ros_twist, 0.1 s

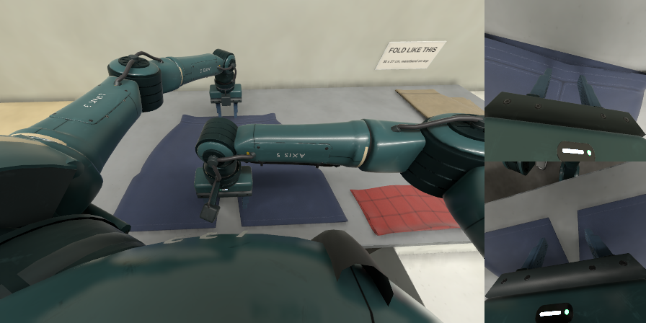R 278 156 913, 1 0 -100, -46 89 0, 72. L 640 348 878, 9 4 -100, 47 -88 1, 50. Base. Head 25 50. Camera 99 33 1329, 58 27 -77, 42 -91 0

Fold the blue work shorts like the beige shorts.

right_twist: {linear: {x: -0.002, y: -0.001, z: -0.068}, angular: {x: 0.00, y: 0.00, z: 0.00}}
right_gripper: {position: 0.110}
left_twist: {linear: {x: 0.000, y: 0.000, z: 0.000}, angular: {x: 0.00, y: 0.00, z: 0.00}}
left_gripper: {position: 0.050}
cmd_vel: {linear: {x: 0.000, y: 0.000}, angular: {z: 0.00}}
head: {pan: 0.00, tilt: 0.00}
